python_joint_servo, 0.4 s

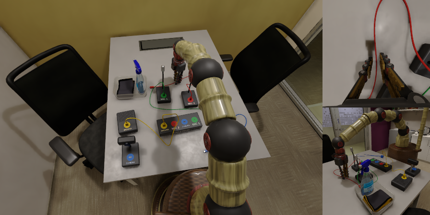R joints -9 48 29 43 -1 60 -114, 797 125 20, 0 -1 -100, -83 -55 1, 22. Torso joints 128. Base. Head 3 58. Camera 48 197 854, 52 3 -85, 5 -100 0
arm.servo_j([-0.163, 0.831, 0.502, 0.757, -0.010, 1.048, -1.985])
arm.gripper.move(0.022)
torso.move(0.128)
base.move(0.000, 0.000, 0.000)
head.move(0.054, 1.013)

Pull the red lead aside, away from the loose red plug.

arm.servo_j([-0.165, 0.834, 0.504, 0.758, -0.012, 1.044, -1.983])
arm.gripper.move(0.000)
head.move(0.051, 1.013)
